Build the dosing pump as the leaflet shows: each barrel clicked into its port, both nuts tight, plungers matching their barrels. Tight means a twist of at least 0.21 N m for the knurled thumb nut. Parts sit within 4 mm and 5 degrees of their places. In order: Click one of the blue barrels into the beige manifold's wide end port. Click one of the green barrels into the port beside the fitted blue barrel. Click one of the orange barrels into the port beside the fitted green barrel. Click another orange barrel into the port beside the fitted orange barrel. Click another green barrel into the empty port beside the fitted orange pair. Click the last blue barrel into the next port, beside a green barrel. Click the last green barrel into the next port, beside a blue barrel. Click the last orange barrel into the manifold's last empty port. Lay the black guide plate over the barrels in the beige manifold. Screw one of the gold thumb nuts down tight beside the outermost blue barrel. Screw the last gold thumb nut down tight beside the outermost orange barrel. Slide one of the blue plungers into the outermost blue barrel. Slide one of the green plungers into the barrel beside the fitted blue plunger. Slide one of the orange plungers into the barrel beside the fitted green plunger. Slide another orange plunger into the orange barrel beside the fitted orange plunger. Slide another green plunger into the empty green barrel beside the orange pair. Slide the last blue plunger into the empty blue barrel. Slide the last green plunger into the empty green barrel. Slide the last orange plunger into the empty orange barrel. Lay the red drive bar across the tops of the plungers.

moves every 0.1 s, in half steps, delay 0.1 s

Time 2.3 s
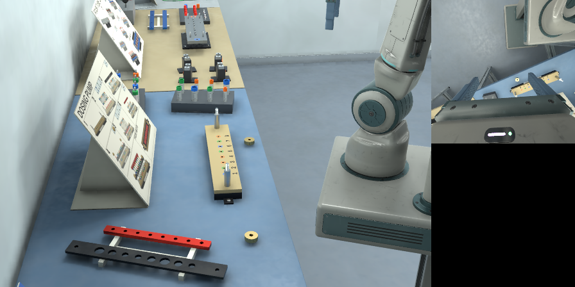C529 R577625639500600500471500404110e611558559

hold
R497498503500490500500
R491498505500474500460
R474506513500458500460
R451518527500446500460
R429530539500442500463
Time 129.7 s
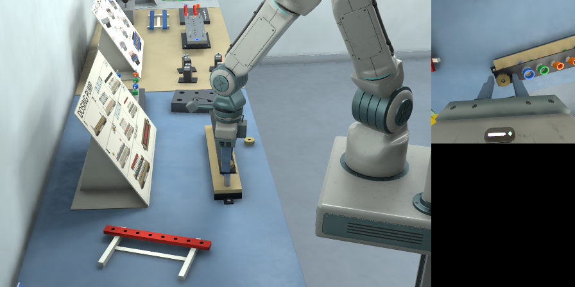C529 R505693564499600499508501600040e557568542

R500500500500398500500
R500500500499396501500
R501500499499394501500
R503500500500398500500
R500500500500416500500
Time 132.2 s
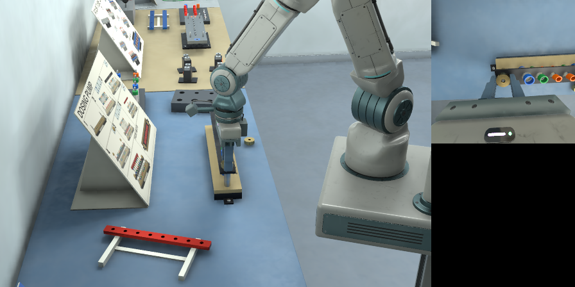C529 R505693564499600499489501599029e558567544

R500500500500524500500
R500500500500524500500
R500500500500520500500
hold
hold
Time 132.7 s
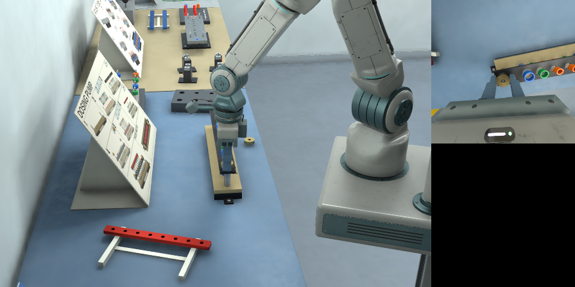C529 R505693564498600499505501600029e558567543

hold
R500498500500502500515
hold
hold
hold
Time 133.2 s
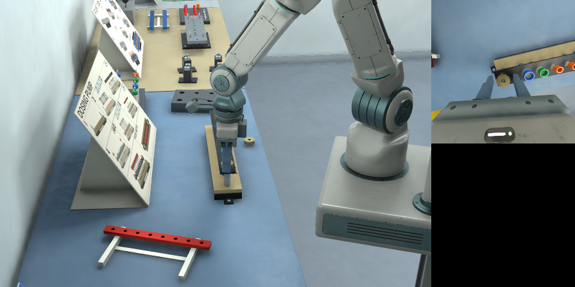C529 R505693564498600499507501600044e558567542

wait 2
R500482500
R501460504500498500500
R506440519500486500500
R511434539500468500500
R516458564501436499500
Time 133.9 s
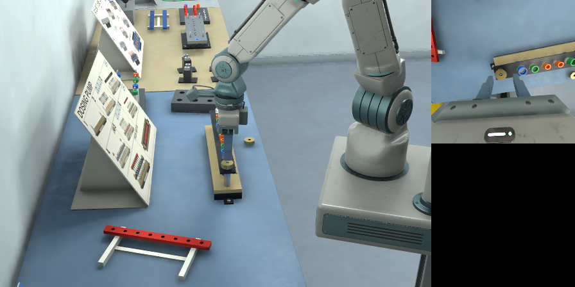C529 R505684567498600499500501600044e564564546

R521490581501406499500
R521514590500396497500
R524526596501398499500
R526532599501400499500
R526534599501400499500
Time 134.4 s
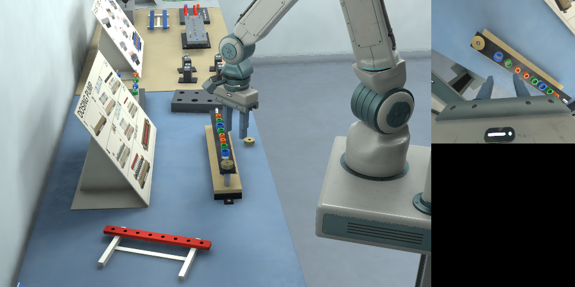C529 R511684590499600498425501566044e565562559

R525534603501406499500
R526536604503414500500
R528538606503414500500
R528542603501406499500
R523544588501398499500e472526573
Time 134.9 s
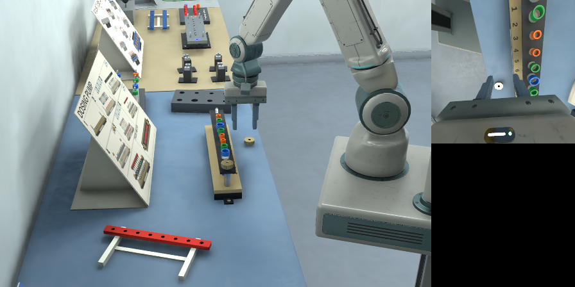C529 R518693617500600499401500487044e555566574

R517542571501394499500
R513540546501418499500
R508540526500456500500
R504532510501482501500
R501518501
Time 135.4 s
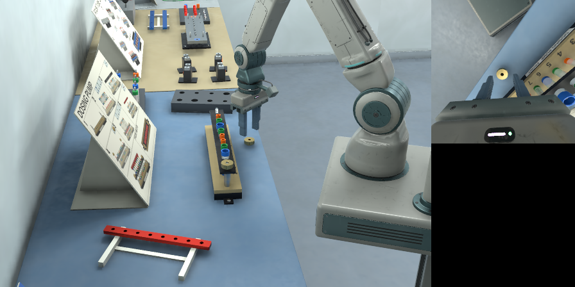C529 R521705631500600499432500427044e550573591

R500508500
hold
hold
hold
R500512503
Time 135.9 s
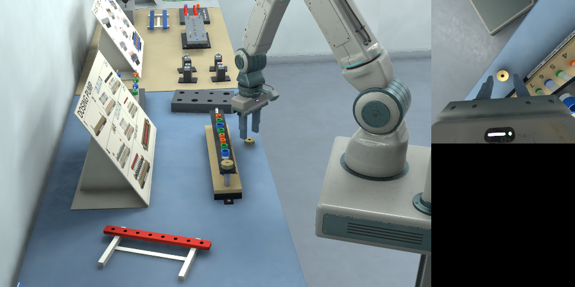C529 R521706631500600500432500426044e549574593

R500524506
R501530504
R500528500
R500520500
R500512500
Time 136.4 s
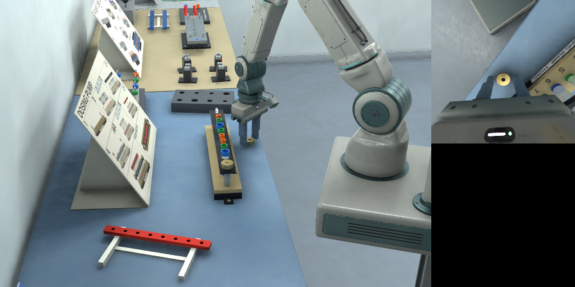C529 R521713632500600500432500426044e546577597

hold
hold
hold
R500500500500500500460
R500500500500500500460
R500500500500500500460
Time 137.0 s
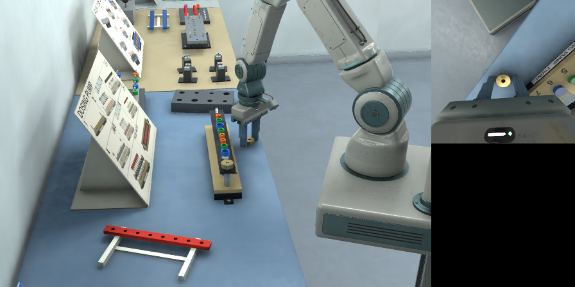C529 R521714632500600500432500426029e545578597

R500500500500500500490
R500500500500500500490
R500500500500500500490
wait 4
R500480500
R499460501500496500500
R493446504500474500500
R486444505499446499500
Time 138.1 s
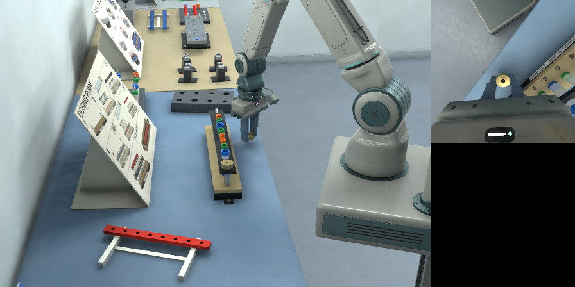C529 R521708632499600500435500424029e547576595

R481452509500420497500
R480462511501400499500
R477466511500392500500
R474466513499390499500
R471468513499390499500
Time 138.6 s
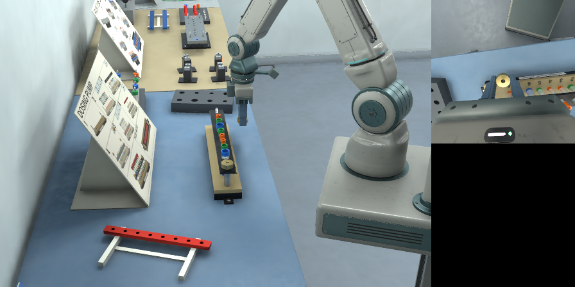C529 R516696635500600500513500401029e556571595

R471470513500390500500e515498513
R474470513500390500500
R473472512500388500500
R471472513500388500500
R470470515500390500500
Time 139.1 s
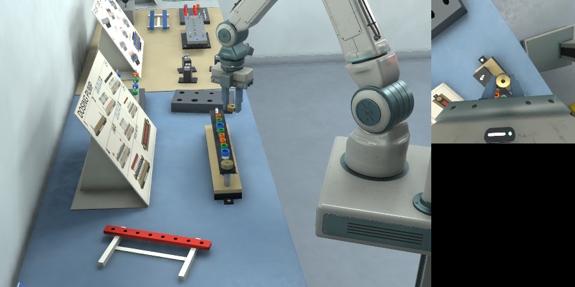C529 R509688638500600501592500461029e560570600

R470468515499390501500
R471472513499390501500
R476480512500390500500
R480488508500396500500
R486496505499418501500
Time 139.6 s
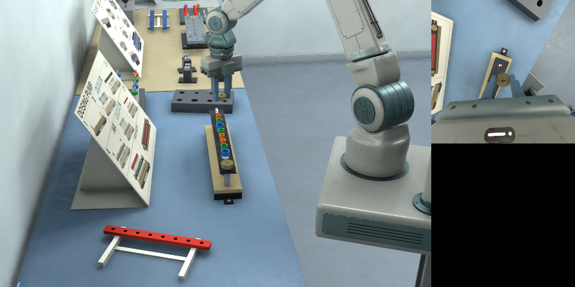C529 R501681642499600500581501558029e564572607

R493504504499446501500e510512529
R496508501501474501500e510510526
R500510500500492500500e506508519
hold
R500502500500500500500
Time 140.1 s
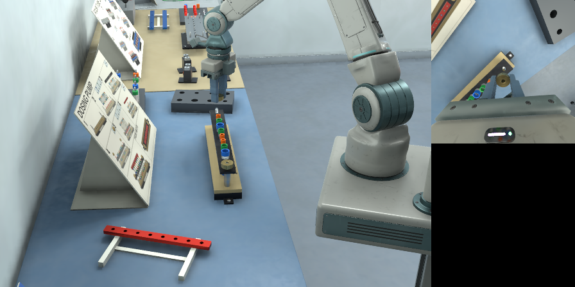C529 R500682643499600499557501582029e567575613

hold
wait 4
R496508504
R494518508499500499500e494518522
R494526508e495522530
R496526507e495518524
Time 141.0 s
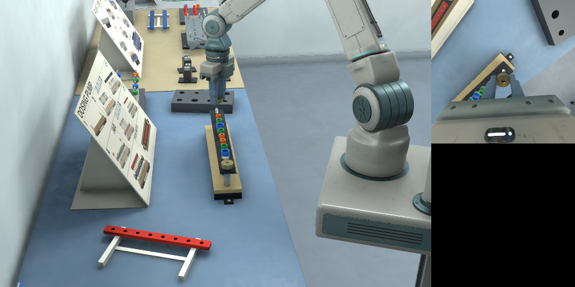C529 R499685644500600499557501582029e566577616

R497522503e495514515
R497518500
R500516500
R501512499500504500500
R501508499501524499500
